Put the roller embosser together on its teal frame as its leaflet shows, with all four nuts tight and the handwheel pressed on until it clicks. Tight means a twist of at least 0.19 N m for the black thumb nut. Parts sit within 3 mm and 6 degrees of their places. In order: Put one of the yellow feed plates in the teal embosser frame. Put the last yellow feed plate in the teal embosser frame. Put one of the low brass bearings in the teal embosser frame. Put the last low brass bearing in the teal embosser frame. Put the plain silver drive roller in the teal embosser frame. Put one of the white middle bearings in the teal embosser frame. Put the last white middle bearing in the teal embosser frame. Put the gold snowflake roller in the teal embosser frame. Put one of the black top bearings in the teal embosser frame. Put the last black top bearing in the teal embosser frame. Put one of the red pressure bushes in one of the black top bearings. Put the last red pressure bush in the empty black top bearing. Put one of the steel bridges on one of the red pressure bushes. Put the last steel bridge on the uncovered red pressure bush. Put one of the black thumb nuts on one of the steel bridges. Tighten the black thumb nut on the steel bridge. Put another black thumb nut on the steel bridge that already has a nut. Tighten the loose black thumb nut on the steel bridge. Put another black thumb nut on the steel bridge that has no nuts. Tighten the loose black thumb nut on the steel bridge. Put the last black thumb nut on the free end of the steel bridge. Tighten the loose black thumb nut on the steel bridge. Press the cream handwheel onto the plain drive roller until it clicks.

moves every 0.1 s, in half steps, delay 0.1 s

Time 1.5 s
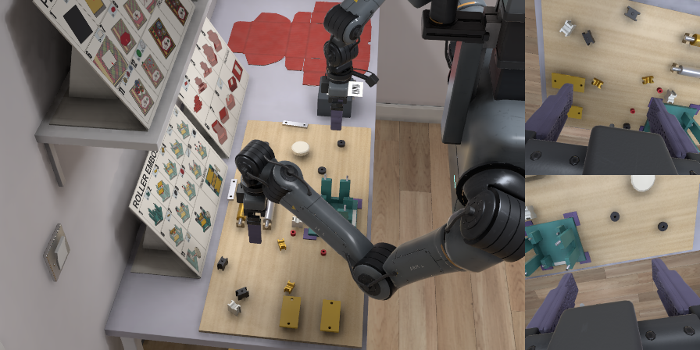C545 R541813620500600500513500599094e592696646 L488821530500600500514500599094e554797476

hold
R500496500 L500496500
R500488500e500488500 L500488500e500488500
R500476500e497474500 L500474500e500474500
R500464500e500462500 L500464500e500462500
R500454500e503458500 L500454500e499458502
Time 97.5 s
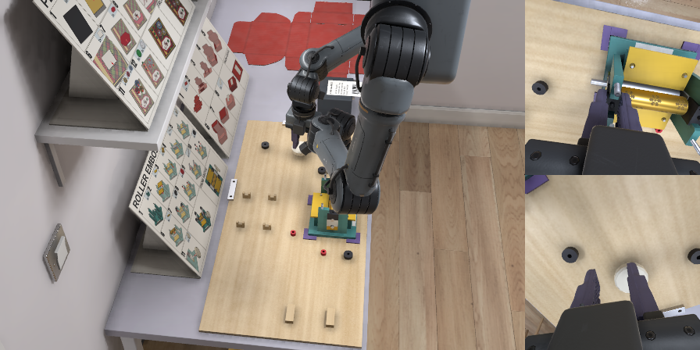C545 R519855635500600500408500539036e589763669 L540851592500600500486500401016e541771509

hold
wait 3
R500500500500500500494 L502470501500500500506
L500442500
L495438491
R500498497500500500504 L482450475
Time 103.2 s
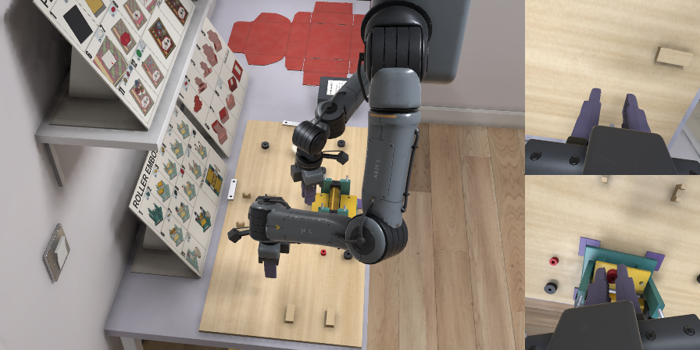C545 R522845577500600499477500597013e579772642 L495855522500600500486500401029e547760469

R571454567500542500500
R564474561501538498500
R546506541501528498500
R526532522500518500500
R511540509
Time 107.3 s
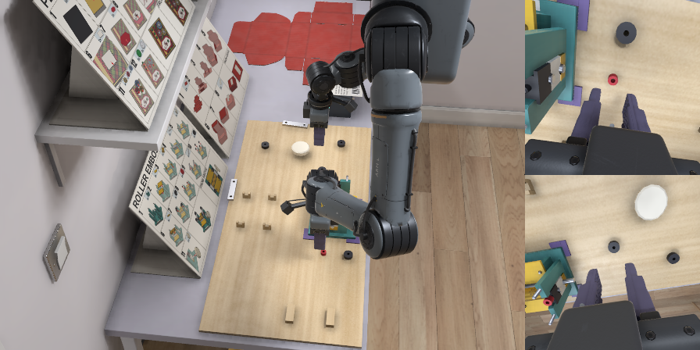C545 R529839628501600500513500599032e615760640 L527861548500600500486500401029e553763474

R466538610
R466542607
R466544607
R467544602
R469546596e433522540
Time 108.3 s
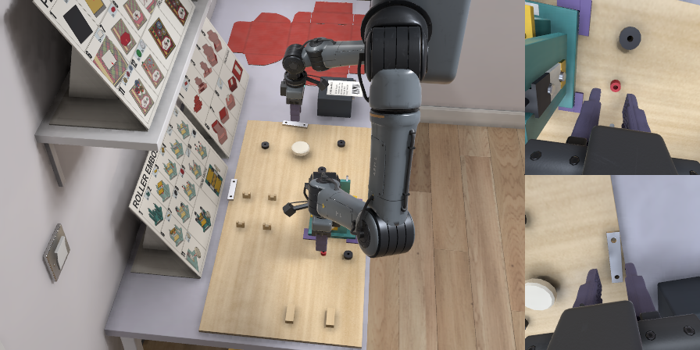C545 R514862678500600500514500599032e586771637 L528863549500600500486500401029e552764475

hold
hold
hold
L505504497500498500500
L509508495
L507516495
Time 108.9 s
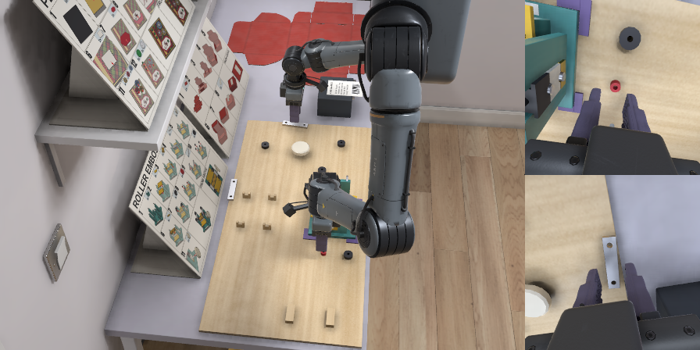C545 R514863679500600500514500599032e585771638 L528863548500600500487500401029e552764475

L500524497
L500528500
L500526500
L500520500
L500514500
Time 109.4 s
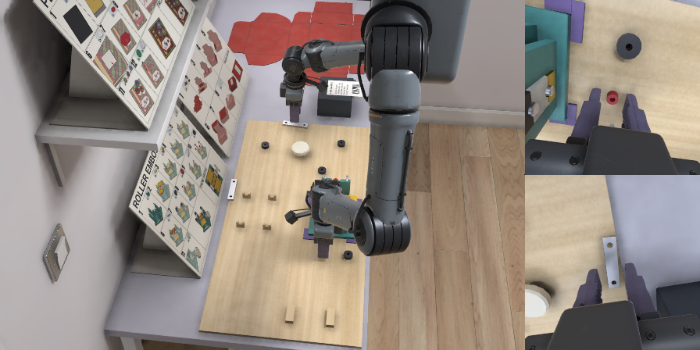C545 R514863679500600500514500599032e585771638 L529870548500600500487500401029e551764477

R500502500
hold
L500500500
hold
L500500500500500500470
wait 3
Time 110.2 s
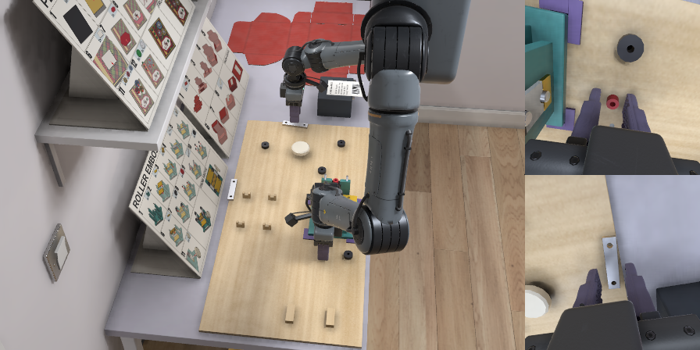C545 R514864679500600500514500599032e585771639 L529871548500600500487500401029e550765477

hold
hold
hold
hold
L500496500
L502476501e512496492
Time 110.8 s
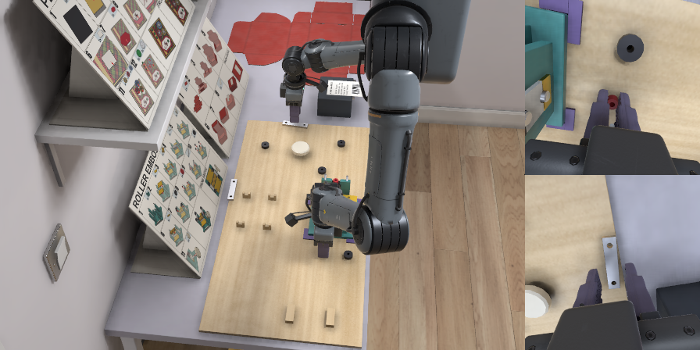C545 R514864679500600500514500599032e585771639 L529871548500600500487500401013e550765477

L502450504e520494485
L507422516e526494485
L513404532e534498494
L523402548e541504513
L527414559
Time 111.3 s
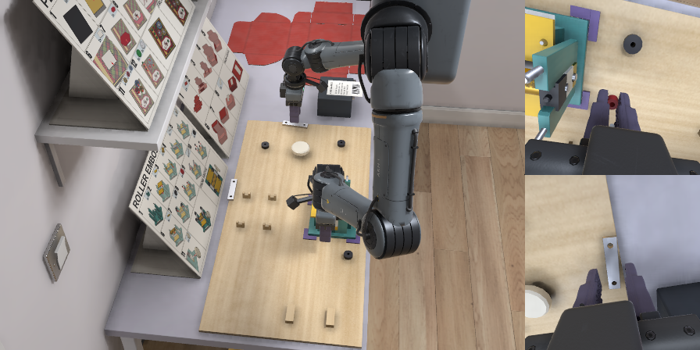C545 R514864679500600500514500599032e585771639 L531855551500600500487500401013e556763474

L527442559
L522474552
L513504532
L505522512
hold
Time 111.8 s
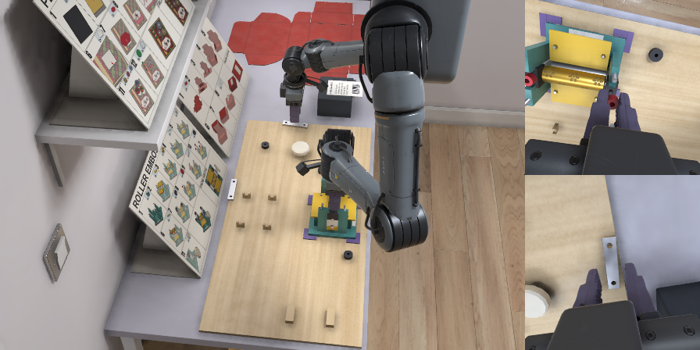C545 R514864680500600500514500599032e585771639 L537843564500600500487500401013e559766481

L502506501
hold
hold
hold
L497500500
L494504501500502500500
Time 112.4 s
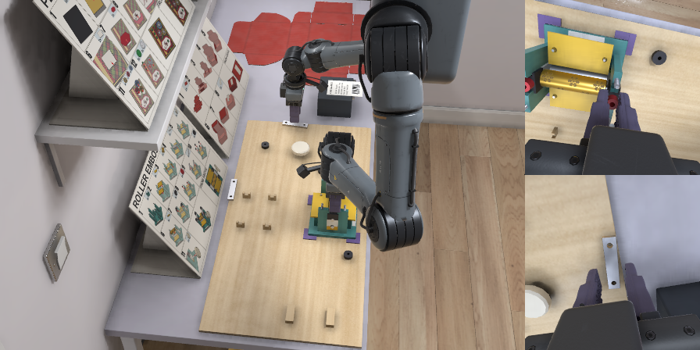C545 R514864679500600500514500599032e585771639 L537845565500600500487500401013e558766482

L493508499
L493508499
L496510499
L500510500
L500510500
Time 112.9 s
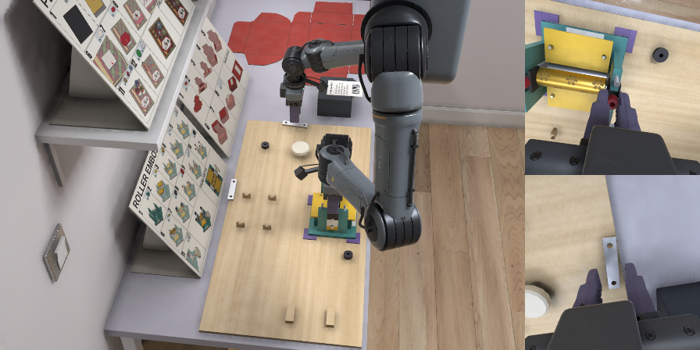C545 R514864679500600500514500599032e585771639 L536847565500600500486500401013e557767482

L500508500
L500506500
hold
hold
R500502500500502500500 L500500500500500500515
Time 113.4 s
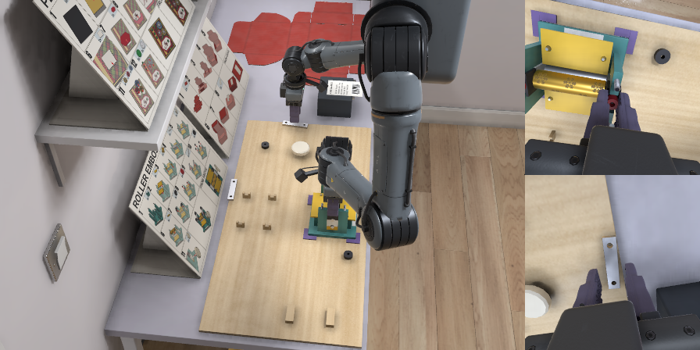C545 R514864679500600500514500599032e585771639 L536849565500600500486500401013e556767482

R500512500500510500500 L500500500500500500511
R500524497500516500500
R500530497499512502500
R500528500
R500520503
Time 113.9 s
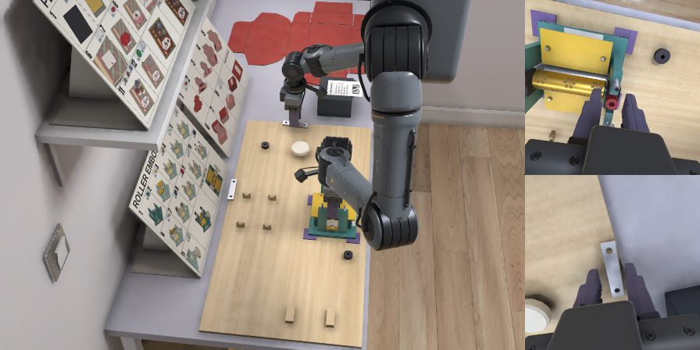C545 R514869679500600500522501597032e583771639 L536849565500600500486500401028e556767482

R500514500
hold
hold
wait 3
R500500500500500500468 L500500500500500500516
hold
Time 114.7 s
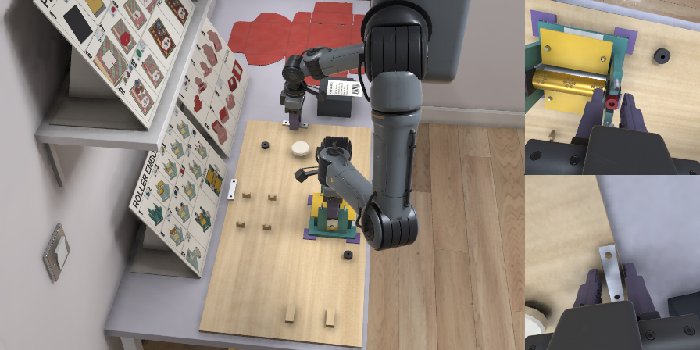C545 R514872679500600500522500598032e582771640 L536849565500600500486500401024e556767482

hold
hold
hold
hold
hold
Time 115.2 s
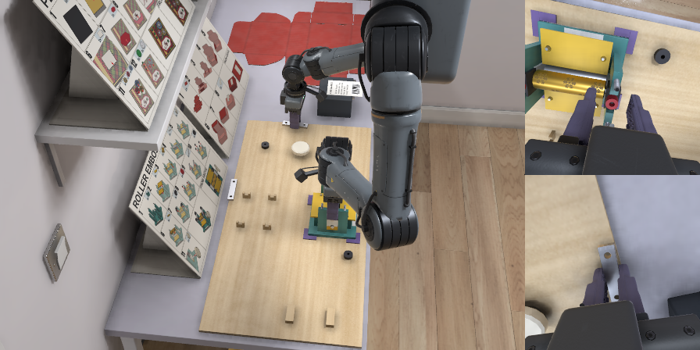C545 R514872679500600500522500597017e582771640 L536849565500600500486500401040e556767482

hold
R501488496 L501486498500498500500
R504468485 L501464496500494500500
R512452461500498500500 L505460473500484500500
R523446428 L507472435500472500500
R531446401500496497500 L511492400499460502500
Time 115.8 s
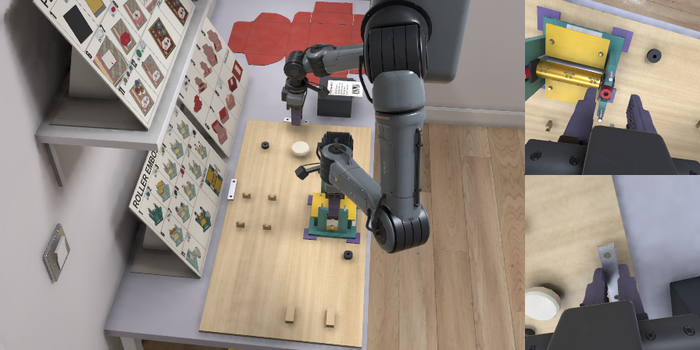C545 R516863673500600500521500598017e586771636 L536842561500600500495500400040e560765480

R533450389 L514510381499450502500
R531454388500496500500 L513524375500446500500e539436416
R534458388 L513532375500446500500e548436430
R534460388500498500500 L513536388500452500500
R531462388500496500500 L507536407500458500500
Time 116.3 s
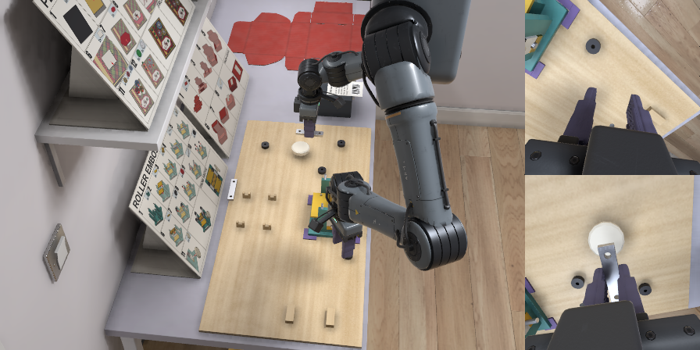C545 R525850643500600501519499598017e607764630 L540847528500600500542500409040e571750458

R532464386 L504536433500468500500
R534466385497496500500 L504534461500480500500
R533468382 L501524483499490502500
R532470384498496499500 L501510496
R530476395
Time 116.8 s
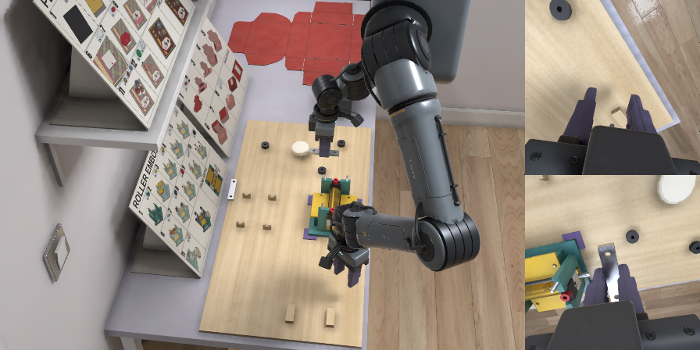C545 R534841611500600500516500599017e611761651 L541855515500600500560500420040e575744453

R526482410498498499500
R520494433498498499500
R511508459
R504512480500498500500
R502506491
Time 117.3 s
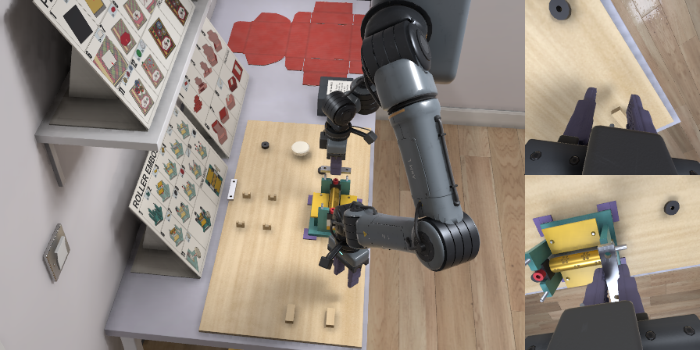C545 R540839593501600500514500599017e595765660 L541855515500600499560500420040e575744453

hold
hold
hold
R498502499
R498506499499500502500
R501508498
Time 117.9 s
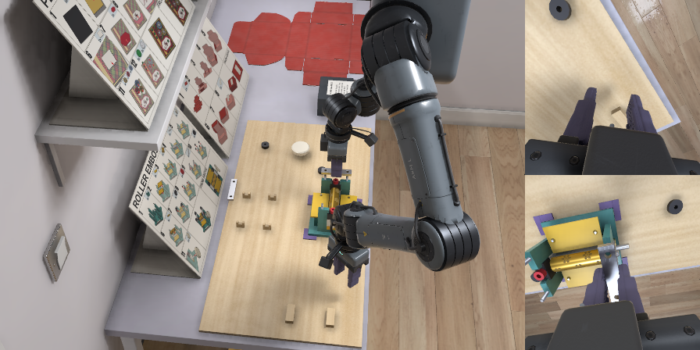C545 R540840592501600500513500599017e594765659 L541855515500600499560500420040e575744453

R501510498499500502500
R500512500
R500510500
R500510500
R499510502
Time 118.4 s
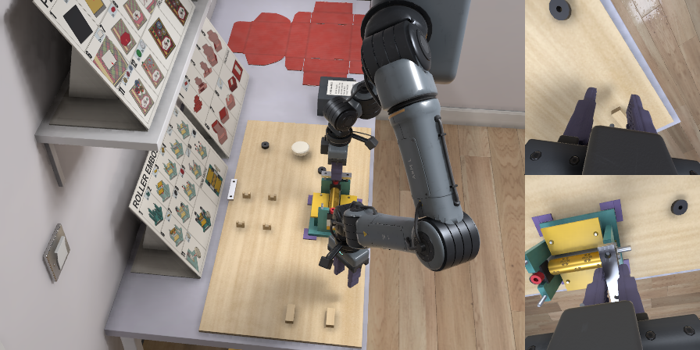C545 R540843592500600499513501599017e596765658 L541855515500600499560500420040e575744453

R500512500
R500510500
R500510500
R500508500
hold
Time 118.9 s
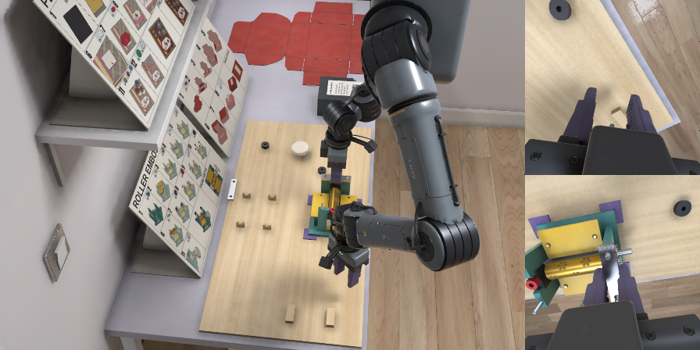C545 R540846592500600499513501599017e598765656 L541855515500600499560500420040e575744453

hold
R500502500500500500515
R500502500500500500509
hold
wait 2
R500500500
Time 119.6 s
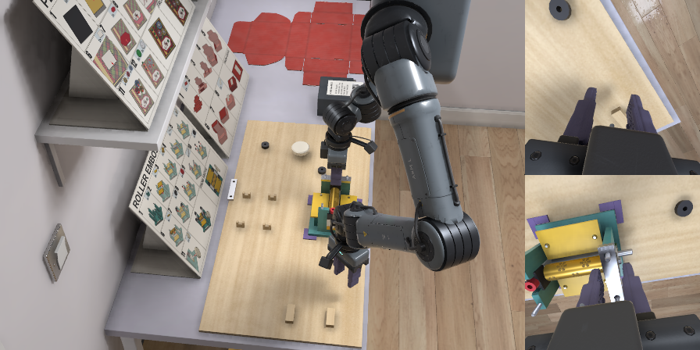C545 R540846592500600499513501599026e598765655 L541855515500600499560500420040e575744453

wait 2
R500478500
R493458502500496500500
R470462508500480500500
R443478512500464500500
R415494515500450500500
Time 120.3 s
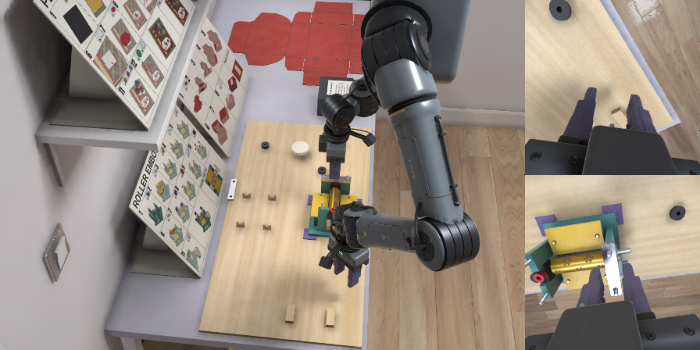C545 R537840593500600499507501600026e595765658 L541855515500600499560500420040e575744453

R395508522500440500500
R389518524500436500500
R389524524502436501500
R389526524502436501500
R389530524500436500500
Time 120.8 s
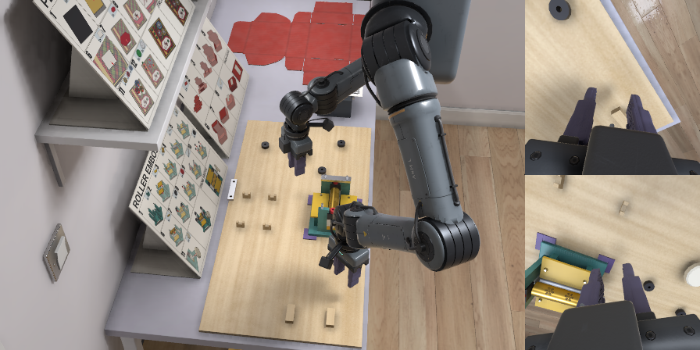C545 R510843598500600499453501588026e587770643 L541855515500600499560500420040e575744453

R390534523499436502500
R393536522499436502500
R397540523500438500500
R402542520500440500500
R421542517500448503500
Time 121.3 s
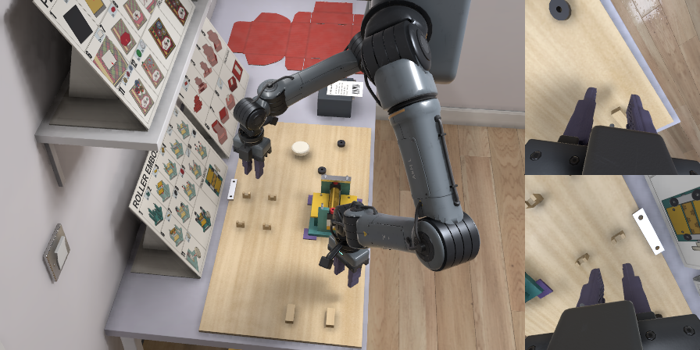C545 R480853605501600499411501545026e559772637 L541855515500600499560500420040e575744453

R443542512500460503500
R468538510500474500500
R486528504500486500500
R497516500500494500500
hold
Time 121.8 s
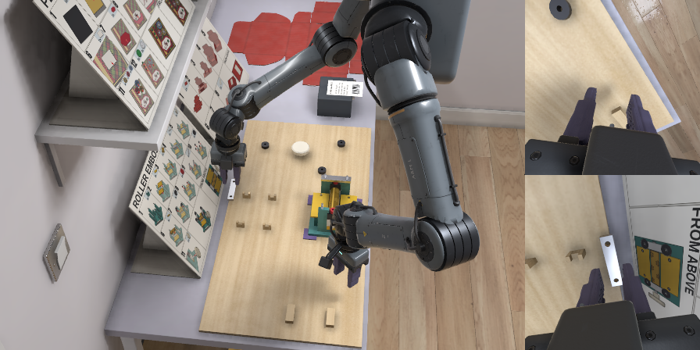C545 R466863608501600500401501512026e539766637 L541855515500600499560500420040e575744453

hold
hold
R502516501
R502528501500500503500
R500530500
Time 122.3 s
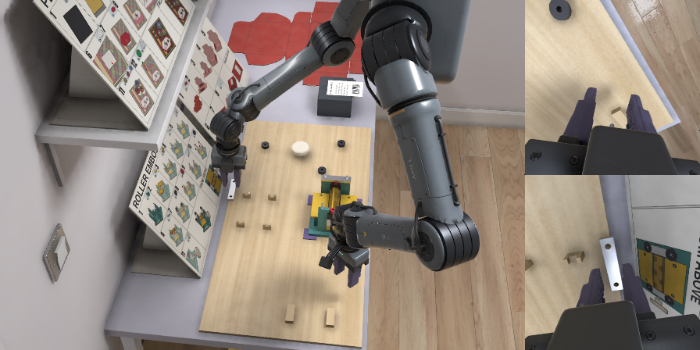C545 R466866608500600500401500512026e537765637 L541855515500600499560500420040e575744453

R500528500
R500522500
R500514500
hold
hold
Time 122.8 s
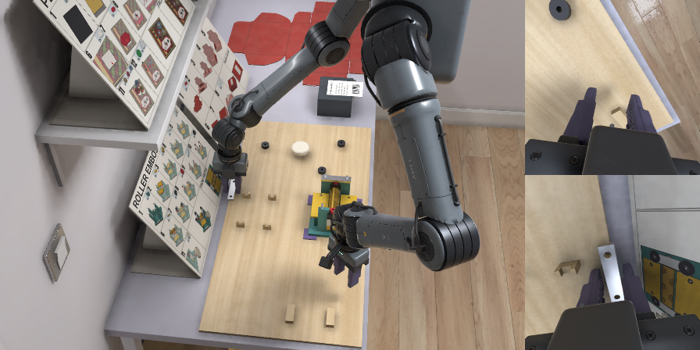C545 R466872608499600500401499512026e534764635 L541855515500600499560500420040e575744453

hold
hold
R500500500500500500474
hold
hold
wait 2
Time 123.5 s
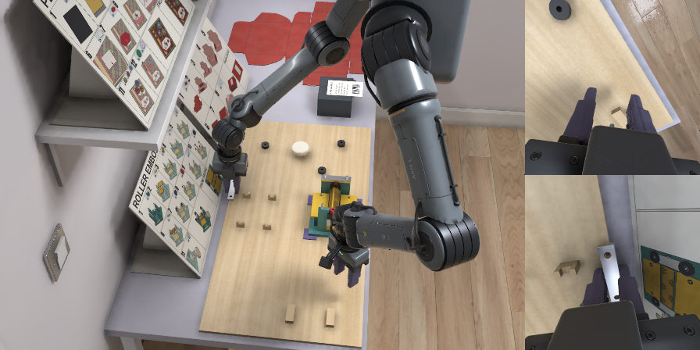C545 R466872608499600500401499512018e534764635 L541855515500600499560500420040e575744453

hold
R501488498500504500500
R505464497500512500500
R520440488501526498500
R542424475501542498500
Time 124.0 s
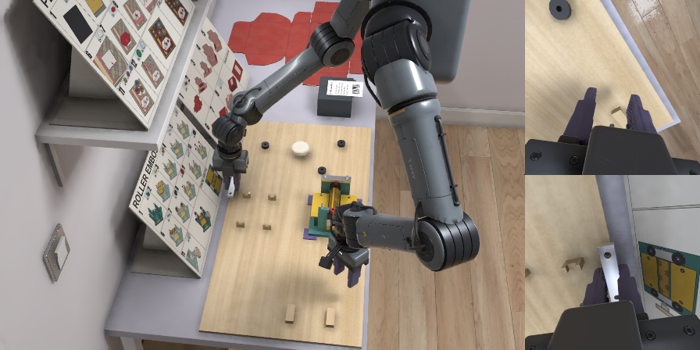C545 R467866607499600500402499518017e537765636 L541855515500600499560500420040e575744453

R565422460500554500500
R582430451500558500500
R593442445500560497500
R596452442500560497500
R598460439500558500500
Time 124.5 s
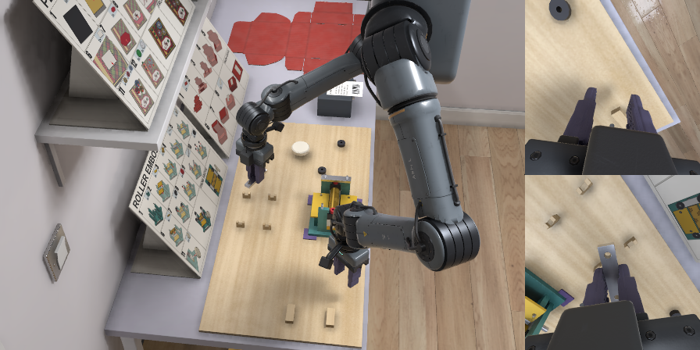C545 R487847595500600500424500565017e564772635 L541855515500600499560500420040e575744453

R601466438500558500500
R601472438501558498500
R601476436500558497500
R601480438498558499500
R603484440500558500500
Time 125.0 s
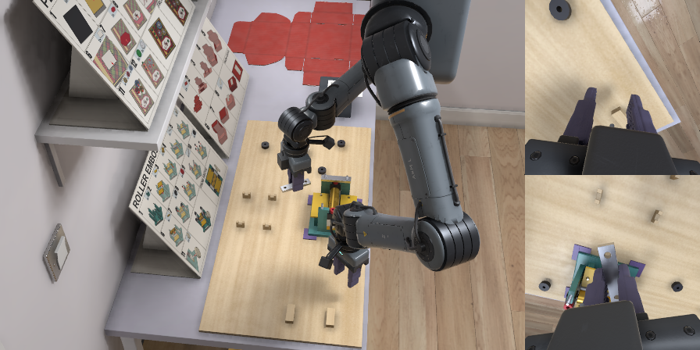C545 R515839578500600500470500595017e578772640 L541855515500600499560500420040e575744453

R592490446500552500500
R575496454498544499500
R555504465498532499500
R534514479500520500500
R513514490500510500500
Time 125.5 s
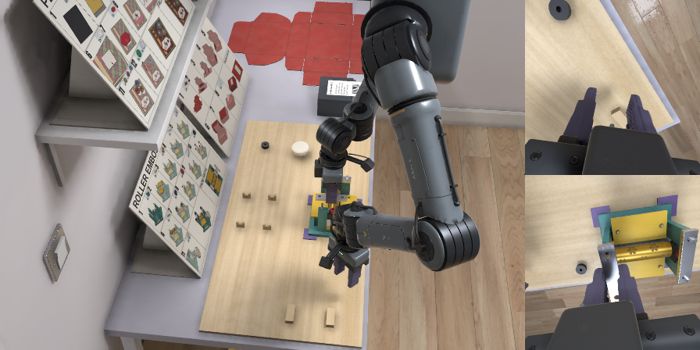C545 R535838566500600500511500599017e577772643 L541855515500600499560500420040e575744453

R504506495
R501500498
hold
hold
R500502500
R498508499
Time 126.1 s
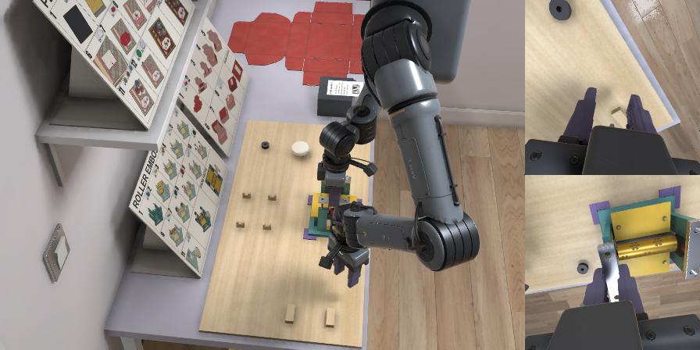C545 R537840565500600500513500599017e578772642 L541855515500600499560500420040e575744453

R498510499502500501500
R500510500
R500510500
R500512500
R500512500
